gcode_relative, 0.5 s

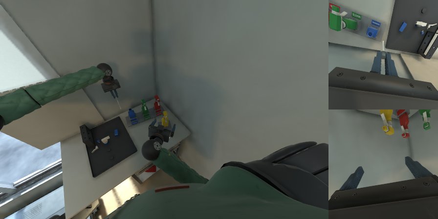R 491 -131 348, 77 -52 -36, 56 83 0, 110. L 839 152 343, 0 0 -100, -26 97 0, 11. Base. Camera 137 -20 901, 63 -19 -75, -29 -96 0

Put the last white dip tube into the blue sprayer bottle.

T1 G91 G1 X0.0 Y-0.4 Z0.0
T2 G91 G1 X7.3 Y-57.4 Z-20.9 A0.0 B0.0 C0.0 S8.7
M100 (base) 0.0 0.1 0.0
